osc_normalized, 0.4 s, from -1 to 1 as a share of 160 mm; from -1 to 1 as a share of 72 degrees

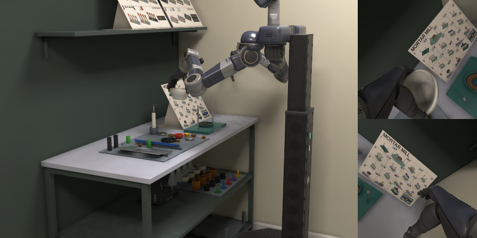R 457 -398 275, 0 0 -100, 100 -1 0, 96, tips 15 -12 123, 21 106 124, 4 106 125, -13 107 122, -28 104 102. L 556 32 251, -1 0 -100, -93 38 1, 96, tips 14 15 121, 22 -115 118, 4 -111 124, -12 -108 121, -28 -104 102. Base. Camera -676 2457 644, 45 -87 -20, -89 -45 -1

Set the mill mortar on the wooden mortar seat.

[0.001, -0.002, -0.001, 0.000, 0.000, 0.000, -1.00, 0.000, 0.000, 0.000, 0.000, 0.000, 0.000, 0.000, 0.000, 0.000, 0.000, 0.000, 0.000, 0.000, 0.000, 0.000, -0.265, -0.507, -0.033, -0.002, -0.003, -0.078, -0.99, 0.010, 0.003, -0.002, 0.000, 0.000, 0.000, 0.000, 0.000, 0.000, 0.000, 0.000, 0.000, 0.000, 0.000, 0.000, 0.000, 0.000, 0.000]
